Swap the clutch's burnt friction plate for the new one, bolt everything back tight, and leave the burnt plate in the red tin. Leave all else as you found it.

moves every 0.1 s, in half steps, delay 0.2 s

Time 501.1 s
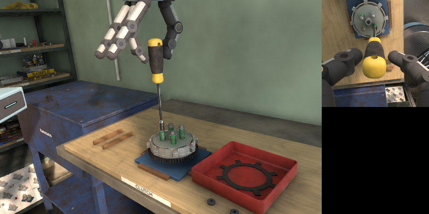C519 R495518400500600499432500427040t500467676i530625657m500531678r470623659e389405413

R502502499500410500500
R502500499500410500500
R500500500500410500500
R500500500500412500500
R500500500500412500500
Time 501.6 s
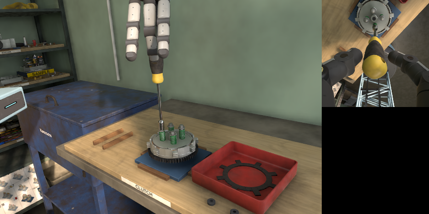C519 R495518400500600500507500400040t500467676i530625657m500531678r470623659e389405409

R502500501500412500500
R500500500500410500500
R500500500500410500500
R500500500500410500500
R500500500500410500500
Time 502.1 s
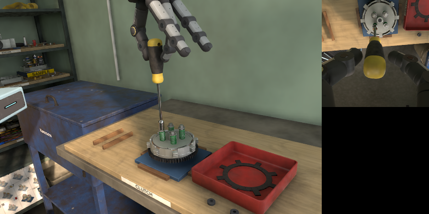C519 R495518400500600500577500436040t500467676i530625657m500531678r470623659e389405406

R500500500500410500500
R501498502500410500500
R500500500500410500500
R500500500500410500500
R498500501500410500500
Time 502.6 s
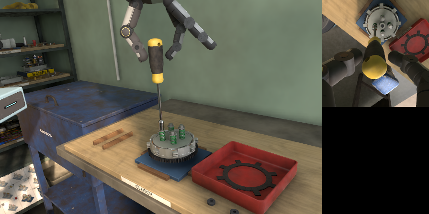C519 R496518400500600500599500513040t500467676i530625657m500531678r470623659e388405402

R498500501500410500500
R500500500500410500500
R500500500500410500500
R500500500500410500500
R498500501500410500500
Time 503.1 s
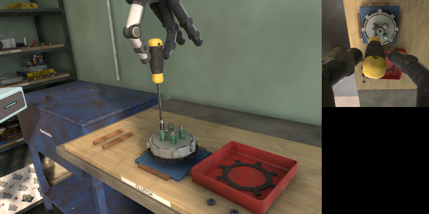C519 R495518400500600500558500581040t500467676i530625657m500531678r470623659e388405399

R500500500498410501500
R500500500498410501500
R500500500500410500500
R498500501500410500500
R498500499500410500500
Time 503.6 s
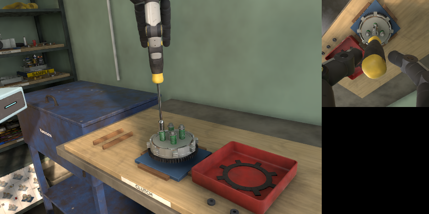C519 R495518401500600500480500598040t500467676i530625657m500531678r470623659e388405395

R500498500500410500500
R500498500500410500500t500503500m500498500r500502498
R499500498500410500500t500505500m500494500
R498500499500414500500m500495500
R500500500500444500500t500505500m500495500
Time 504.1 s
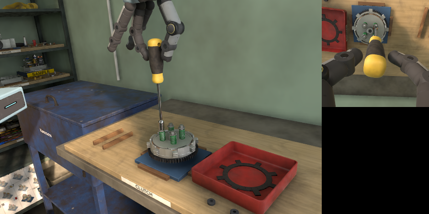C519 R495518400500600500415500553036t500469676i530625657m500529678r470622659e388405391

R500500500500478500500t500505500m500495500
Rt500501500m500499500
Rt500504499i500499501m500493498r500502498
R500500500500504500500t500509497i500495504m500485495r500498501
R500502500500532500500t500514495i500491507m500478492r500494505
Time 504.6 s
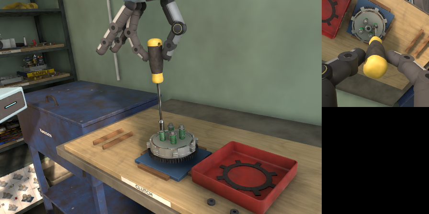C519 R495518400500600500404501530029t500473676i530625657m500525678r470622660e388406389

R500500500500568500500i500492506r500493506
R500500500500588500500t500515495i500492506m500479492r500494504
R500500500500590500500i500492506r500495504
R500500500500590500500i500492505r500495503
R500500500500590500500i500492505r500494504
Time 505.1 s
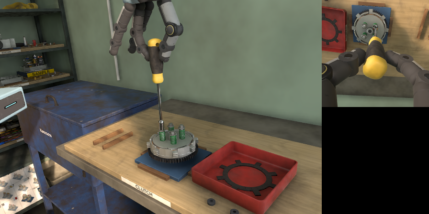C519 R495518400500600500435500576025t500474675i530613666m500523677r470611668e388405393

R500500500500590500500i500492505
R500500500500590500500i500492505r500495503
R500500500500590500500i500492505
R502500499500590500500
R502500499500592500500
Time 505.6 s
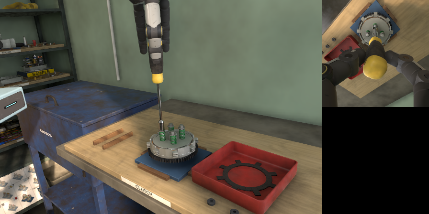C519 R495518400500600500511500599025t500474675i530601674m500523677r470604673e388405397

R500500500500592500500i500499500r500498501
R499500498500590500500
R499500498500590500500
R500500500500590500500i500498501r500498501
R500500500500590500500
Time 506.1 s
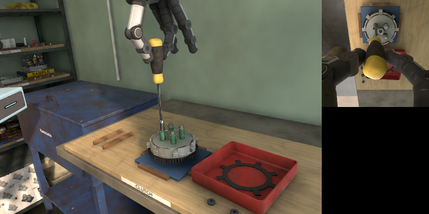C519 R495518400500600500580500560025t500474675i530598675m500523677r470602674e388405400

R500500500500590500500
R499500498500590500500
R499500498500590500500
R499500498500590500500i500499500r500498501
R500500500500590500500
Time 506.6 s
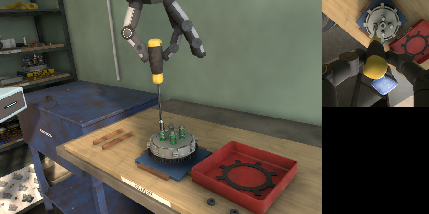C519 R495518400500600500598500482025t500474675i530596676m500523677r470600674e389405404

R500500500500590500500
R500500500500590500500
R500500500500592500500
R499500498500592500500
R498500499500590500500
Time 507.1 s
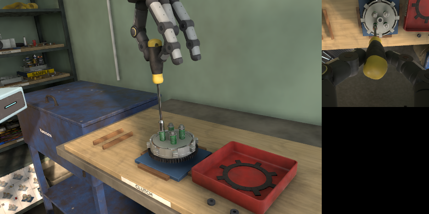C519 R495518400500600500554500416025t500474675i530595676m500523677r470599675e389405407

R498500501500590500500
R498500501500590500500
R500500500500590500500
R500500500498590501500
R500500500498590501500
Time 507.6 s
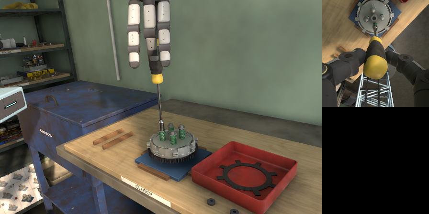C519 R495518400500600501476501403025t500474675i530595676m500523677r470599675e389405411

R500500500500590500500
R498498501500590500500e498500507
R498498501500590500500
R500500500500592500500
R500500500500588500500t500511496m500483494
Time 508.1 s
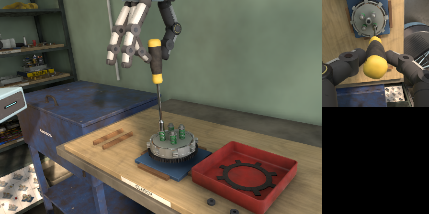C519 R495518400500600500413500451025t500474675i530595676m500523678r470599675e389405414

R500498500500558500500t500504499m500493498
Rt500499500m500501500
hold
R500500500t500499500
Rt500499500m500500499
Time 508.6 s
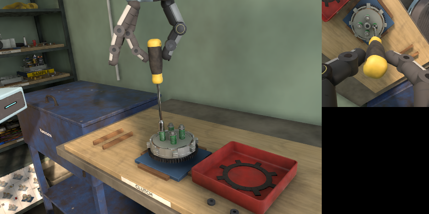C519 R495518400500600500400500492029t500473676i530595676m500525678r470599675e389405416

Rt500497500m500502500
Rt500494500i500509496m500506500r500507496
Ri500517491r500515491
Rt500497500i500520488r500516490
Ri500519487r500514490
Ri500513490r500511492
Ri500509493r500509492
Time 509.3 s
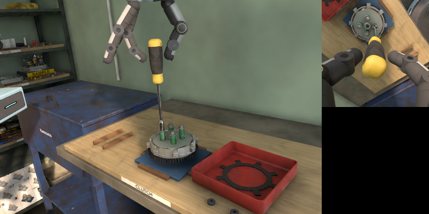C519 R495518400500600500400500491040t500467676i530612667m500531678r470613667e389405416

hold
Ri500503497r500504497
R500500500500496500500
R500500500500468500500r500501499
R500500500500434500500
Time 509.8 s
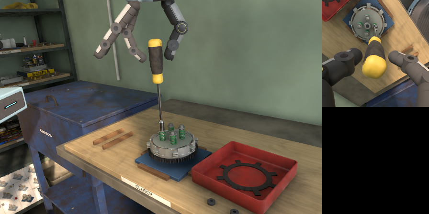C519 R495518400500600500400500491041t500467676i530624658m500531678r470624657e389405416

R500498500500414500500
R500498500500410500500
R502500499500410500500
R501500498500410500500
R502500499500410500500
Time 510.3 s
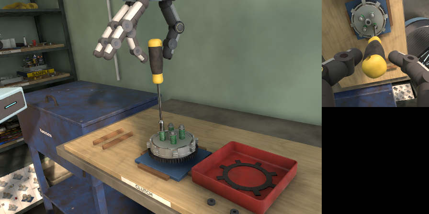C519 R495518400500600500425500434041t500467676i530624657m500531678r470624657e389405413

R500500500500410500500
R500500500500410500500
R500500500500410500500
R500500500500410500500
R500500500500410500500
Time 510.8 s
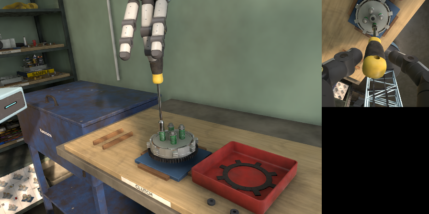C519 R495518400500600500497500400041t500467676i530624657m500531678r470624657e389405409

R500500500500410500500
R501500502500410500500
R500500500500410500500
R500500500500410500500
R500500500500410500500
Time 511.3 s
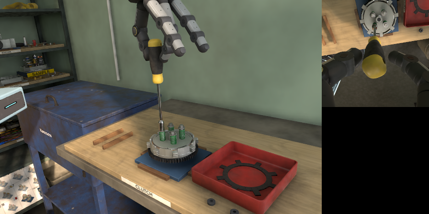C519 R495518400500600500571500430041t500467676i530624657m500531678r470624657e389405406

R500500500501410502500
R501500502501410502500
R500500500500410500500
R500500500500410500500
R500500500500410500500
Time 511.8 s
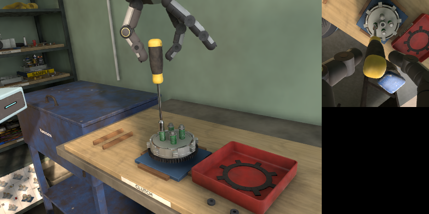C519 R496518400500600500600500504041t500467676i530624657m500531678r470624657e389405402

R500500500500410500500
R498500501500410500500
R498498501500410500500
R500500500500410500500
R500500500500410500500
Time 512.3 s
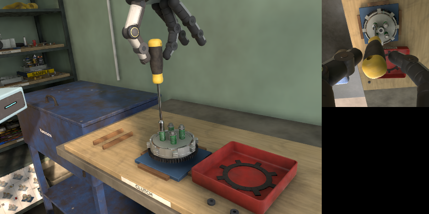C519 R495518400500600500565500576041t500467676i530624657m500531678r470624657e388405399

R498500501501410502500
R500500500501410502500
R500500500500410500500
R500500500500410500500
R498500499500410500500
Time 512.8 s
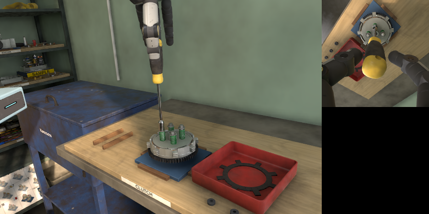C519 R495518400500600500489500599041t500467676i530624657m500531678r470624657e388405395

R499500498500410500500
R499500498500410500500t500503500m500498500
R498500501500410500500t500505500m500494500
R500500500500414500500m500491500
R500500500500442500500t500505500m500496500
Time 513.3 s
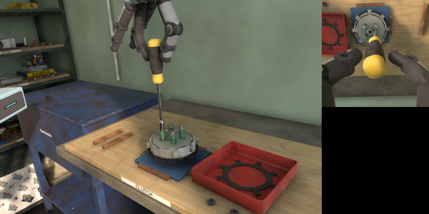C519 R495518400500600500420500560039t500468676i530624657m500530678r470624657e388406391

Rt500505500m500496500
Rt500505500m500497500
Rt500503499i500499501m500493498r500499501
R500500500500504500500t500508497i500494505m500485495r500495505
R500500500500532500500t500513495i500493506m500478491r500493506
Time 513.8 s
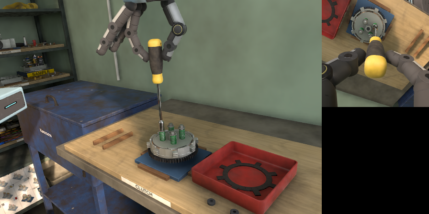C519 R495518400500600500404500529027t500474676i530624657m500524678r470624657e388406389

R500500500500568500500i500492506m500479492r500493506
R500500500500588500500t500514495i500492506m500479492r500492506
R500500500500590500500i500492506r500492506
R500500500500590500500i500492505r500492506
R500498500500590500500i500492505r500492505
